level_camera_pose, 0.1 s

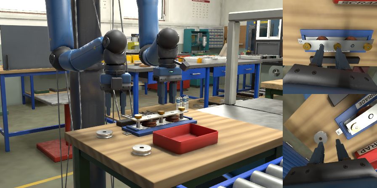R -83 226 979, 0 100 1, 98 0 20, 36. L 94 215 1104, 0 100 0, -89 0 -46, 36. Base. Camera 1191, 0 17 99, 100 0 0
R479557495500600501598500520036 L523554526500600500411500454036 B500500500

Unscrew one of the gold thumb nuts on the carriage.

R476558489500600500597500475036 L519556523499600500407499463036
